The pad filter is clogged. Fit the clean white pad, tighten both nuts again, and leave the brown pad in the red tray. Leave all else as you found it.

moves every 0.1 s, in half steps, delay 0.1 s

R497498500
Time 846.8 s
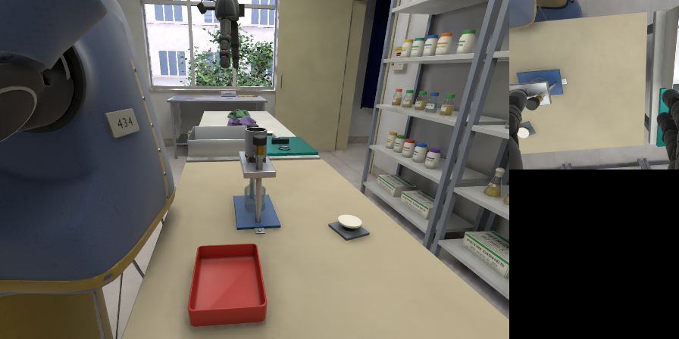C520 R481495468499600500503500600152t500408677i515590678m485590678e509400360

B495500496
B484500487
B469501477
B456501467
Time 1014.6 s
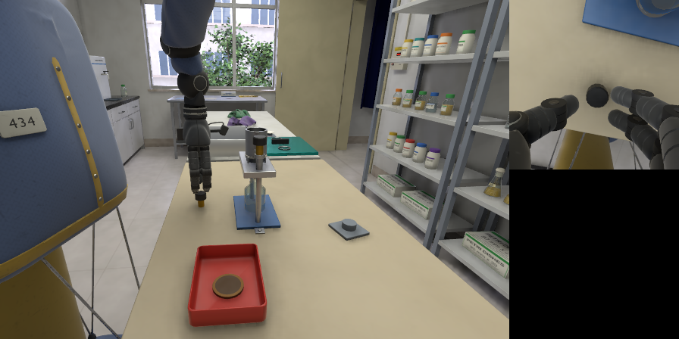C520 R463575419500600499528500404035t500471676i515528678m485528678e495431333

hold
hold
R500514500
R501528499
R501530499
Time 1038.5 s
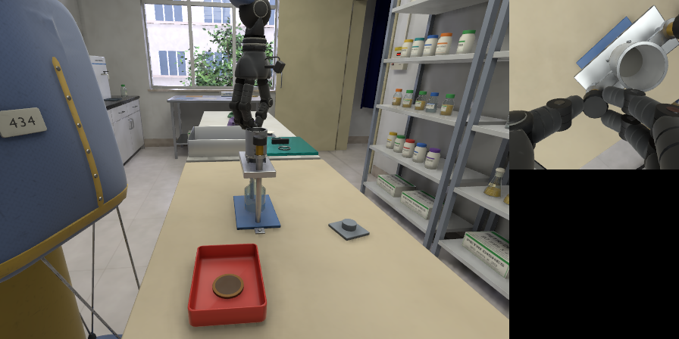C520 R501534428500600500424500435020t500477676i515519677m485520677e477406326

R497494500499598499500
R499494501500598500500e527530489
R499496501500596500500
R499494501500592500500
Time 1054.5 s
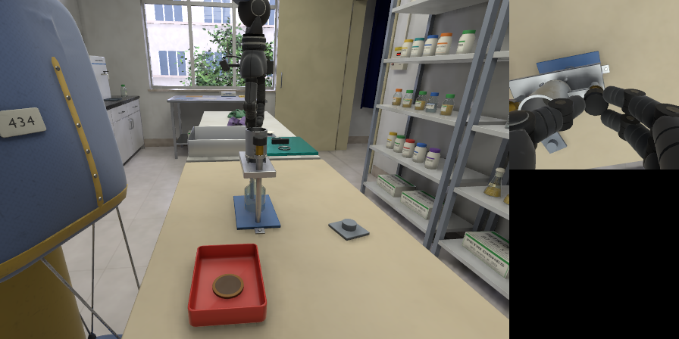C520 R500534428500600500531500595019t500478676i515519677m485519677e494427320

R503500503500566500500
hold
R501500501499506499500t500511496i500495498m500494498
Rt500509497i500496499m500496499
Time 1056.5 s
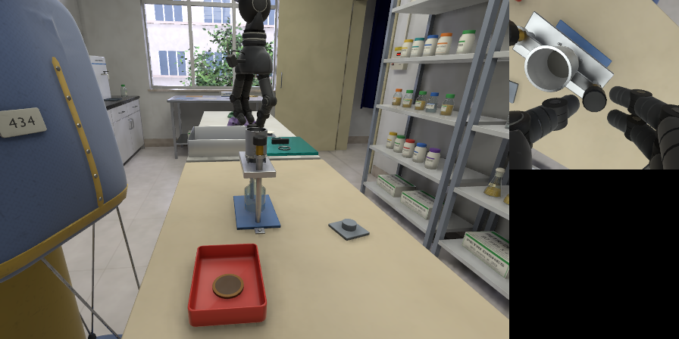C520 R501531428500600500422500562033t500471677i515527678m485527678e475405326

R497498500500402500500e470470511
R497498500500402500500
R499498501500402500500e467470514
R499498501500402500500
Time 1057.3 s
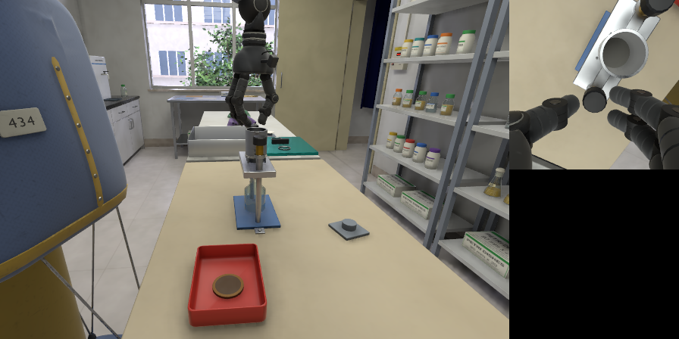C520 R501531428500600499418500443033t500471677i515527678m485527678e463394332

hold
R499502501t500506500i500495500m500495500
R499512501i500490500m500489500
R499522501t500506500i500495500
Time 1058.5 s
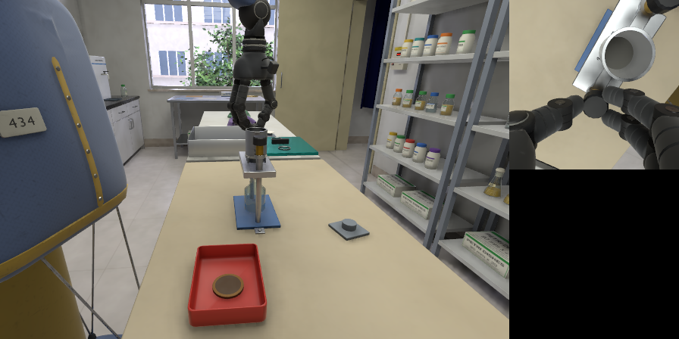C520 R501535428500600500414500449019t500477676i515519677m485520678e466397332

R497500500500560500500t500527488i500481493m500479492
R497500500500556500500
R497500500500534500500e513510494
Ri500482493
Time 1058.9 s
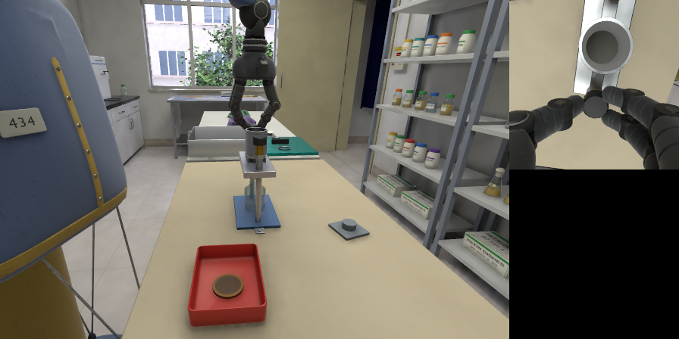C520 R501535428500600500401500485019t500477676i515518677m485520678e470400330

hold
hold
R497494500t500519492i500487495m500485494
R497488500t500506498i500496499m500496499
R497474500t500499500i500501500m500501500
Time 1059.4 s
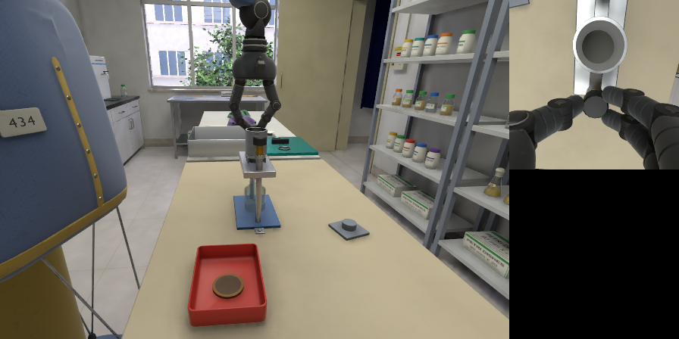C520 R501535428500600500401500487020t500477677i515519678m485520678e470400330

R497462500t500498500i500502500m500502500
R497470500t500496500i500503500m500503500
R497492500t500494500i500508500m500507500
Rt500495500i500508500
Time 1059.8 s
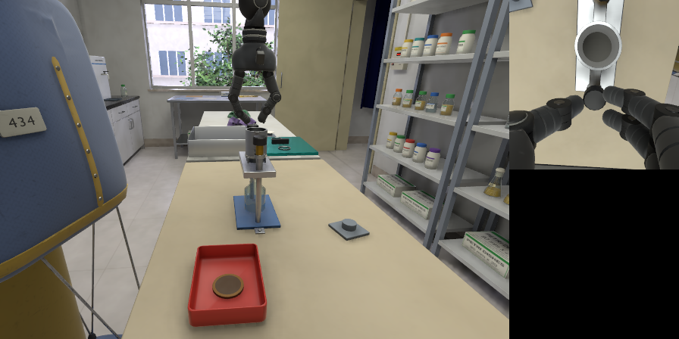C520 R500529428500600500401500487025t500475677i515521678m485523678e468397328

hold
R499494501t500497500i500505500m500504500
R496474501t500489500i500511500m500511500
R496450501t500482500i500519500m500519500
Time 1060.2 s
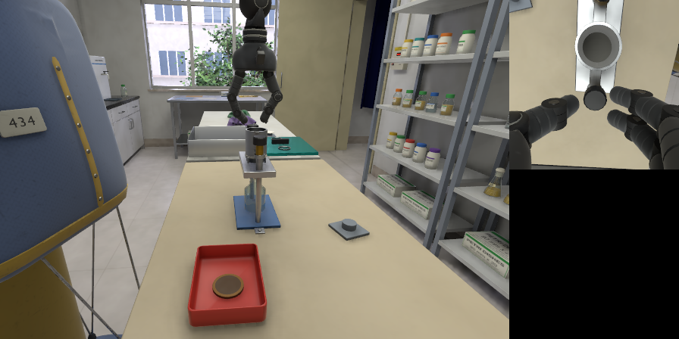C520 R501529428500600500401500488036t500470677i515529678m485528678e467397328

R497420500t500475500i500525500m500525500e461466490
R499400501i500520500e448458490
R497410503m500512500
R496438501
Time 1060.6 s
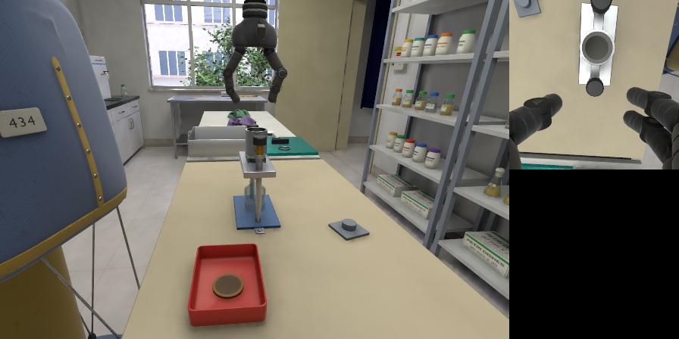C520 R501511428500600500401500488084t500446677i515553678m485552678e458389326

R499468501
R500490503500500500500
hold
hold
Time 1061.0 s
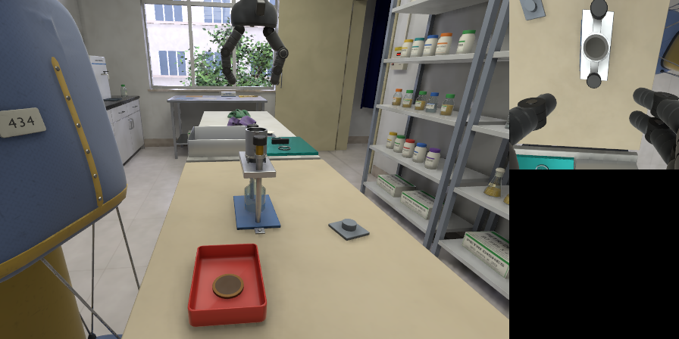C520 R501505428500600500401500488089t500444677i515555678m485555678e456387325

hold
hold
hold
hold
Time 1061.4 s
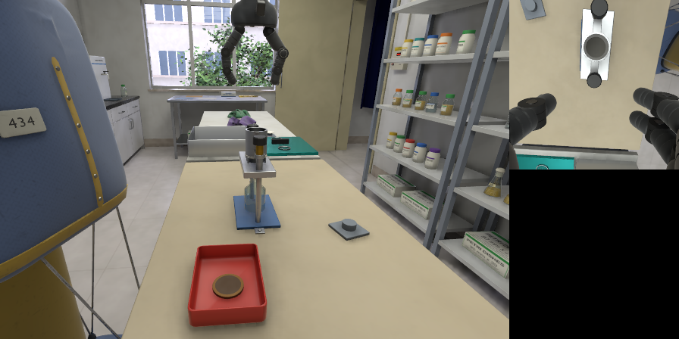C520 R501505428500600500401500488089t500444677i515555678m485555678e456387326

hold
hold
hold
hold
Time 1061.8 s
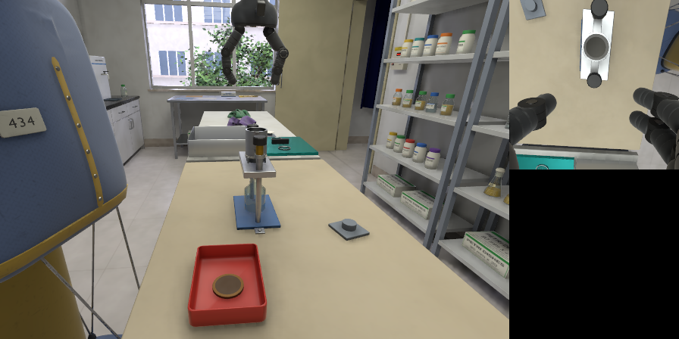C520 R501505428500600500401500488089t500444677i515555678m485555678e456387326

hold
hold
hold
hold
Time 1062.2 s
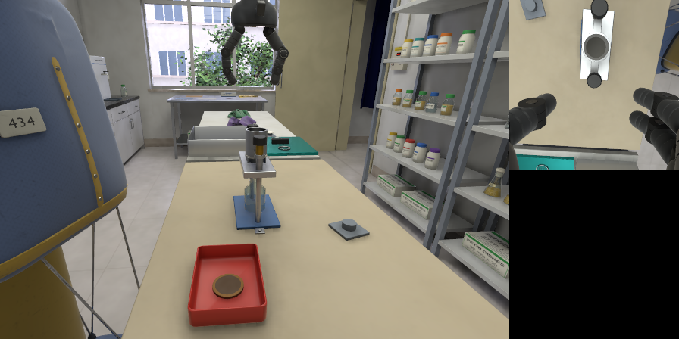C520 R501505428500600500401500488089t500444677i515555678m485555678e456387326

done
